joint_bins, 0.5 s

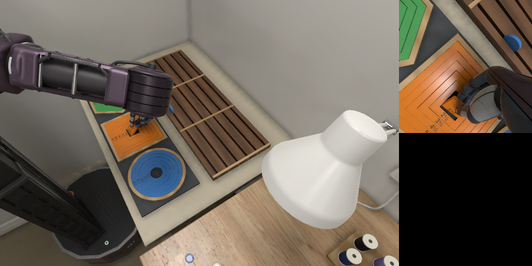R joints 76 57 -120 121 65 -61 82, 290 -189 901, -66 11 -74, 73 -14 -67, 2, tips 13 32 104, 20 47 105, 6 47 105, -9 35 47, -18 35 43. Torso joints 790. Base. Camera 78 -711 1567, 42 40 -82, 68 -73 -1

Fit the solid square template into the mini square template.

124 132 124 141 94 127 159 41 127 116 131 129 137 130 129 137 130 128 128 128 128 128 128 128 128 128 128
